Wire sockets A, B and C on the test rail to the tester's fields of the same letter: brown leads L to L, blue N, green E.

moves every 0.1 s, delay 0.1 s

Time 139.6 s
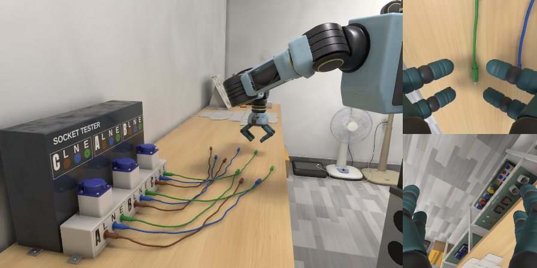C515 R676511537500600500404500472112t519434631i519566631m481566631r481434631e745468507 L561586549500600498408501540030t519523609i519477609m481476609r481523609e533522479

hold
hold
hold
hold
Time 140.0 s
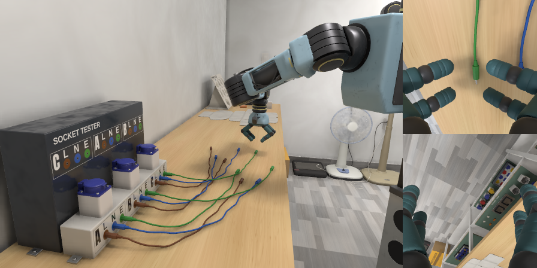C515 R676512538500600500404500472112t519434631i519566631m481566631r481434631e745468507 L562586550500600498408500540030t519523609i519477609m481476609r481523609e533522480

hold
hold
L500501500t500499500i500501500m500501500r500499500
L499509502500499500500t500495500i500505500m500505500r500495500
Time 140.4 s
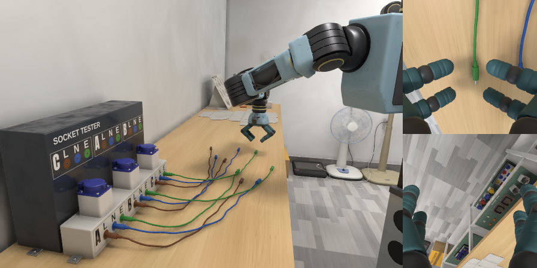C515 R676512538500600500404500472112t519434631i519566631m481566631r481434631e745468507 L562586550500600498408500540030t519523609i519477609m481476609r481523609e533522480

L498518504500497500500
L498527506500495500500t500495500i500505500m500505500r500495500
L498531506501494500500t500499500i500501500m500501500r500499500
L498530504t500496498i500506497m500506497r500494497
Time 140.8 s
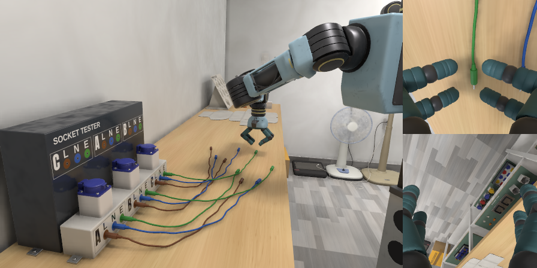C515 R676512538500600500404500472112t519434631i519566631m481566631r481434631e745468507 L561591551500600498407501537021t519519609i519481609m481481609r481519609e536524481

L498527502501497501500t500499500i500501500m500501500r500499500
L499521500t500496498i500506497m500506497r500494497
L500515499t500501501i500499501m500499501r500501501
L501509499t500500501i500499501m500500501
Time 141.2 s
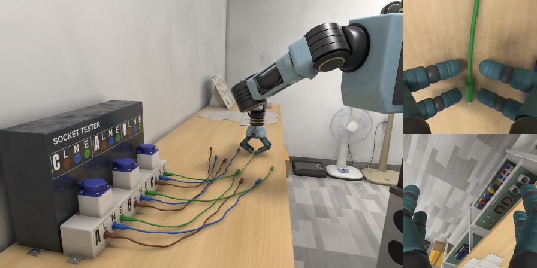C515 R676512538500600500404500472112t519434631i519566631m481566631r481434631e745468507 L560601553499600498405500533016t519516608i519484608m481484608r481516608e540527482

Li500498502r500502502
Lt500501501m500499502
Lm500498502r500502502
Lt500501501
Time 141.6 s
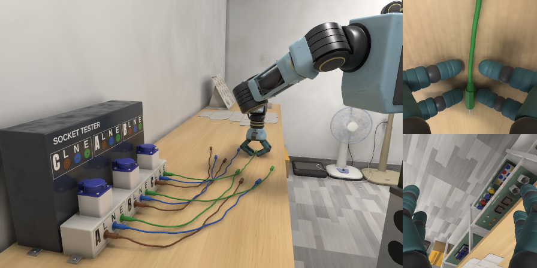C515 R676512538500600500404500472112t519434631i519566631m481566631r481434631e745468507 L561603553499600499405500533015t519516608i519484608m481485608r481515608e541528482

Lt500496501i500504501m500503502r500497502
hold
Lt500496501i500504501m500504501r500496501
Lt500495500i500505500m500504500r500496500
Lt500495500i500505500m500499500r500501500
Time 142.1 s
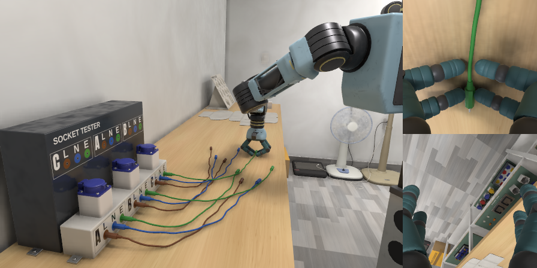C515 R676512538500600500404500472112t519434631i519566631m481566631r481434631e745468507 L561603553499600499405500533008t519512609i519488609m481488609r481513609e540528482

Lt500495500i500505500
Lt500495500i500505500
Lt500495500i500505500m500499501r500501501
Lt500495500
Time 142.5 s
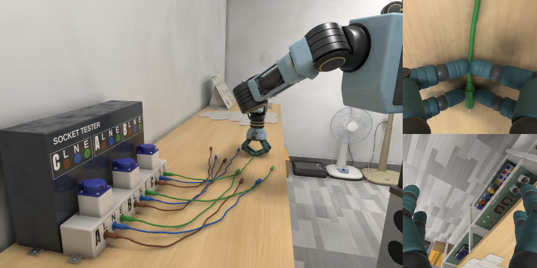C515 R676512538500600500404500472112t519434631i519566631m481566631r481434631e745468507 L561603553499600499405500533000t519507609i519492609m481487608r481513608e540528482

Lt500499499i500503499m500502500r500498500
Lt500495496i500508494m500508496r500492496
Lt500492493i500513489m500513491r500487491
Lt500491492i500514488m500513490r500487490
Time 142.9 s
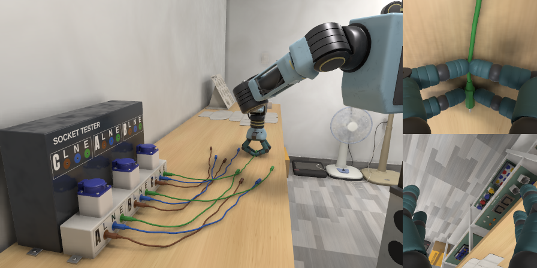C515 R676512538500600500404500472112t519434631i519566631m481566631r481434631e745468507 L561603553499600498405500533000t519506609i519493609m481489608r481512608e541527483

Lt500491493i500514489m500512491r500488491
hold
hold
L497490495
L493480490
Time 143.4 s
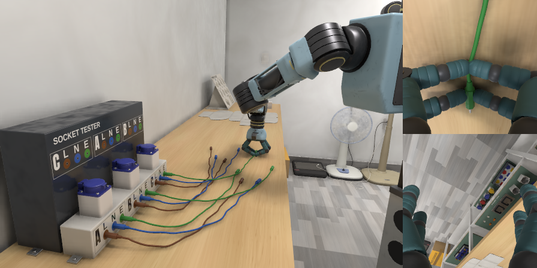C515 R676512538500600500404500472112t519434631i519566631m481566631r481434631e745468507 L561603553499600499405500533000t519505608i519493608m481490607r481511607e541528482

L484472478500497500500
L475471465500493500500
L466474452500488499500
L459477444500485499500
